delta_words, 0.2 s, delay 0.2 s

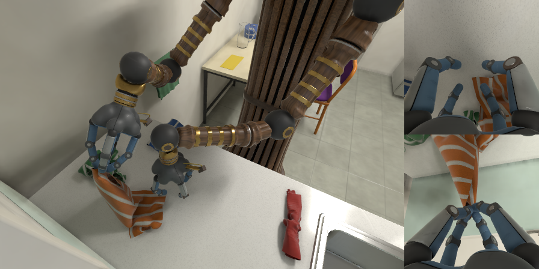R -273 485 317, -35 70 -62, 24 -57 -79, 0, tips 0 -7 178, 14 -1 180, 0 13 180, -13 -2 181. L -105 728 383, 0 100 0, 58 0 -82, 73, tips 0 46 179, 46 0 179, 0 -46 179, -46 0 179. Camera 1701, 0 75 67, 100 0 0

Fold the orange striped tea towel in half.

R right 0 close 1t500513492i475501485m500476484r527502483 L left 8 down 6 away 4 ccw 2 close 1t500500500i501500500m500499500r499500500
